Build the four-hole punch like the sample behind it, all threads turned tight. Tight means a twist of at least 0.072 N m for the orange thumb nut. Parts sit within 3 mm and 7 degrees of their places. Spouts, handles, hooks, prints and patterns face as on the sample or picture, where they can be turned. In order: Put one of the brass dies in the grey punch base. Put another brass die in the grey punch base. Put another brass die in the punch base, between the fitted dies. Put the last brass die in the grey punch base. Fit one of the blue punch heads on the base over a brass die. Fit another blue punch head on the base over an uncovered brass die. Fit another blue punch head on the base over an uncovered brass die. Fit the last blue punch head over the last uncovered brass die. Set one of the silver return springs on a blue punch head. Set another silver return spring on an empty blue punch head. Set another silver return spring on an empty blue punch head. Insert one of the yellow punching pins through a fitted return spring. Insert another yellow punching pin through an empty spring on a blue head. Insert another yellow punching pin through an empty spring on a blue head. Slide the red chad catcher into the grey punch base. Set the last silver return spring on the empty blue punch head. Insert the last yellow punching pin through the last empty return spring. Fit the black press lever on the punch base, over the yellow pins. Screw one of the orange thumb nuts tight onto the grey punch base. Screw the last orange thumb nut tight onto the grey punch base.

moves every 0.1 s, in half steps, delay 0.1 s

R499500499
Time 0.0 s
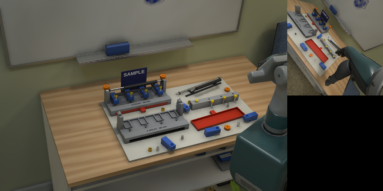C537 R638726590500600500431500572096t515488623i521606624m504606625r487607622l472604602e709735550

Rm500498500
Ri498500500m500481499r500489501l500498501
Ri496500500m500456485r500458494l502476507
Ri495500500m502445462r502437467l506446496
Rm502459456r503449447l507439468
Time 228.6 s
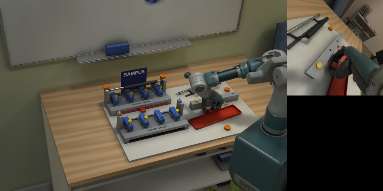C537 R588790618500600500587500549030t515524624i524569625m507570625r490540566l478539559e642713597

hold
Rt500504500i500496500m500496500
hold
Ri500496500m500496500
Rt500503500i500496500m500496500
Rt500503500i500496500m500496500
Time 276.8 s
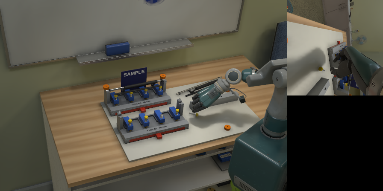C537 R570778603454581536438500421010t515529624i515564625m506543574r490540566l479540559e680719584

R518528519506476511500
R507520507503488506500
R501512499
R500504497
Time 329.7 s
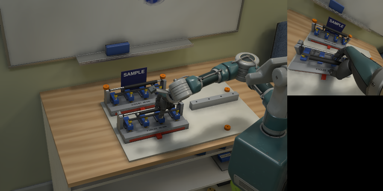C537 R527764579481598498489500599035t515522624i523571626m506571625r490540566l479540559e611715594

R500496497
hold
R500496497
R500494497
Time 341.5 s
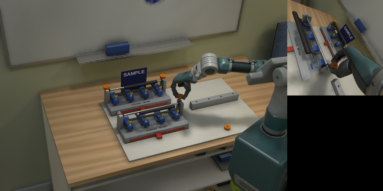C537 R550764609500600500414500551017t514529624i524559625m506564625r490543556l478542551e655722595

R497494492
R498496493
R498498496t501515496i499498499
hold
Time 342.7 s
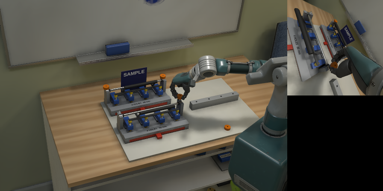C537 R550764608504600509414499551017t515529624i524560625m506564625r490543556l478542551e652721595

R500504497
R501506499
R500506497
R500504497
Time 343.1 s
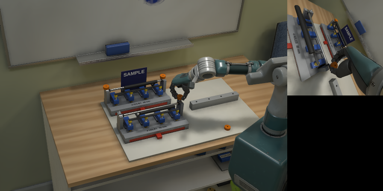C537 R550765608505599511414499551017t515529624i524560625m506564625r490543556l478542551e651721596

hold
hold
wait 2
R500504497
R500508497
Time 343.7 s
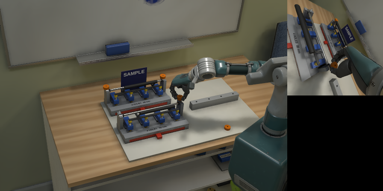C537 R550765608505599511414499551017t515529624i524560625m506564625r490543556l478542551e651722595

R500506497
R500502497
R500502497
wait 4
R499502499501528499500e480498504
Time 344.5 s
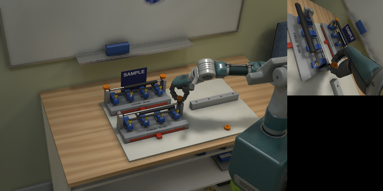C537 R550767607505599511414499551017t515529624i524560625m506564625r490543556l478542551e651722595

R497502500501558499500
R496502502500572500500t500514496m500489495
R496502502500572500500e442498506
R496502502501572499500
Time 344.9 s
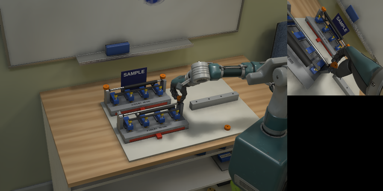C537 R549767608509599508440499580017t515529624i524560625m506563625r490543556l478542551e644722597

R497502500501568499500
R499500499501544499500
hold
R500500497
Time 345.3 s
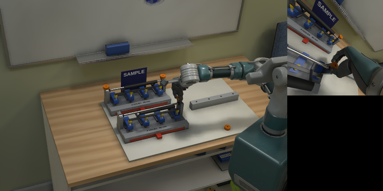C537 R549767608512599504475499597017t515529624i524559625m506564625r490543556l478542551e632722597

hold
hold
R500500497500500503500t500507498i500499500m500494498
R501500499t501500500i500500501m500499500
Rt500499500i500501500m500501500
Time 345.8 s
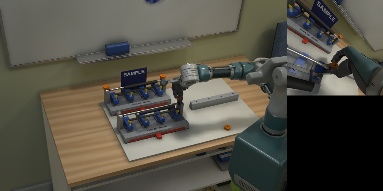C537 R549767609511599504475499597018t515529624i524560625m507564625r490543556l478542551e632722597

R501500501500500503500t500499500i500502500m500502500
R503498503497500506500t500498500i500503500m500502500
R504496504497500509500t500498500i500503500m500503500
R506496505498500511500t499493500i500510500m500507500r500498503l501498502
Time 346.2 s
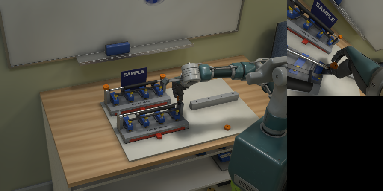C537 R549767609508600503475500597024t515525625i524562625m507566625r490543556l478542551e634722597

R503494508496500513500r500499503l500499503
R486496512496500510500t499495499i500508500r500498506l501498506
R472496515t500497499r500500504l500500504
R473498524500500503500
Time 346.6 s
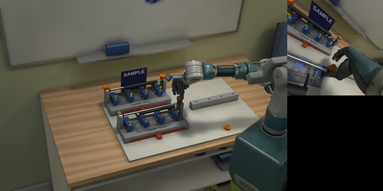C537 R548766611501600500475500597042t514516624i524572625m507573625r490541561l478540556e637723597

R484498535t500504500r500500502l500500502
R507500537t499506500r500500502e513494501
R525500529t497507500r500500502
R540500513t494506499r500500502l501500501
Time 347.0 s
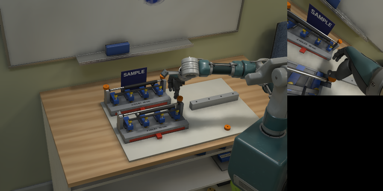C537 R545766618500600500475500597039t521518624i524573625m507573625r490541564l478540558e635723597

R544500494t492501500
R531500472t495498500r500499501l501500501
R513500460t497497501r500499501
R493500461t501498501
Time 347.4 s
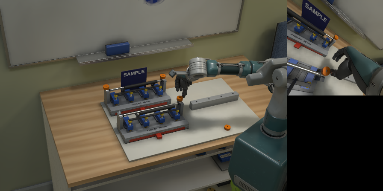C537 R553766617500600500475500597035t513523624i524573625m507573625r490541565l479540559e642723597

R479500467t502498501
R481500479t504498500
R490500490t506501500
Rt505502500
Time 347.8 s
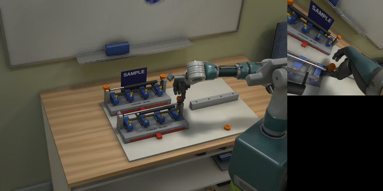C537 R550766611500600500475500597040t512518624i524573625m507573625r490540566l479540559e639723597

Rt504503500
Rt503504500
hold
Rt501504499
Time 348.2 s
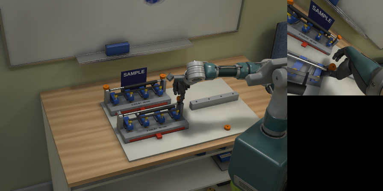C537 R550766611500600500475500597039t516518625i524573625m507573625r490540566l479540559e639723597

Rt501505499
R497498500
R483498503t500505499
R471498508t500506499
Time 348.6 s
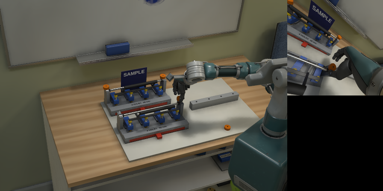C537 R550766611500600500475500597040t516518624i524573625m507573625r490540566l479540559e639723597

R471500522
R486500536t499508499
R508500535t498506500e508494500
R525498526t497503500
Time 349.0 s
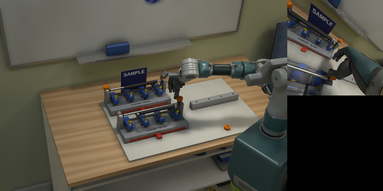C537 R545766617500600500475500597034t518524624i524573625m507573625r490540566l479540559e634724597

R536498509
R537500493t497498500
R526498475t498496501
R513500463t499495501
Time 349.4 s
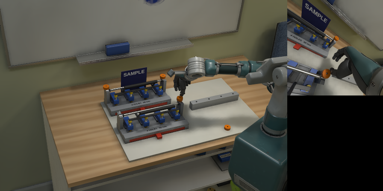C537 R552766618500600500475500597032t515526624i524573625m507573625r490540566l479540559e641723597

R493500461t500495501
R479498467t502495500
R479498478
Rt505500500
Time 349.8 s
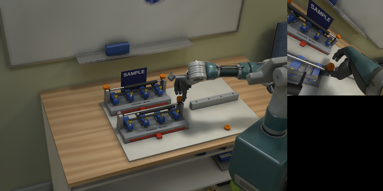C537 R551766611500600500475500597039t512519624i524573625m507573625r490540566l479540559e641723597

hold
Rt503502500
Rt502503500
hold
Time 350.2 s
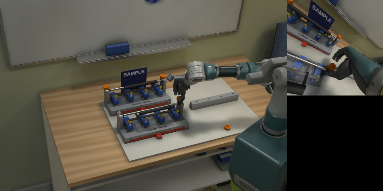C537 R550766611500600500475500597040t516518625i524573625m507573625r490540566l479540559e639724597

Rt501504500
hold
R499498499t501505500
R485498502
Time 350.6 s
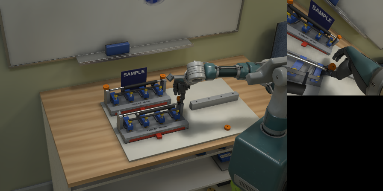C537 R550766611500600500475500597039t516519625i524573625m507573625r490540566l479540559e639724597

R471498508
R470500521t500507499
R481500532e486494501
R503500535t498507499
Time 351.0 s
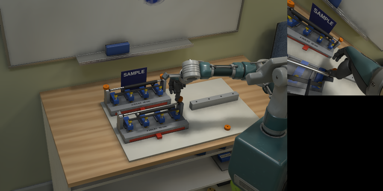C537 R545767614500600500475500597037t518521625i524573625m507573625r490540566l479540559e635724597

R521498530t497504499
R536500514t497501499
R539500496t497499500
R529498478t499496500
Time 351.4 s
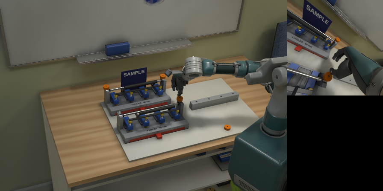C537 R550767619500600500475500597031t515526623i524573625m507573625r490540566l479540559e639723597

R516498463t500494501
R496498461
R479500464t501495501
R478500477t503497501
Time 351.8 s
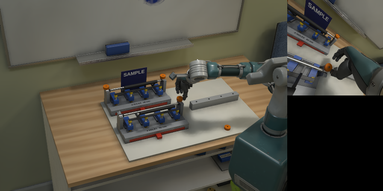C537 R553767614500600500475500597036t512522624i524573625m507573625r490540566l479540559e642723597

Rt505500500
R497498497
Rt503502500
Rt502503500
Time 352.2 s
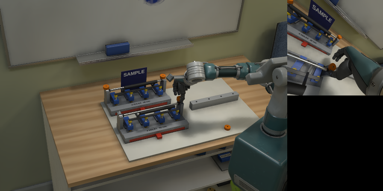C537 R550767611500600500475500597040t515518625i524573625m507573625r490540566l479540559e639724597

Rt501504500
hold
Rt501505499
R494498500
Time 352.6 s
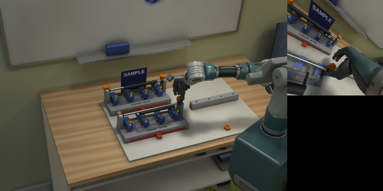C537 R550767611500600500475500597039t516518625i524573625m507573625r490540566l479540559e639724597

R479498505t500505499
R469498512
R474498525t500508499e480494501
R490498534
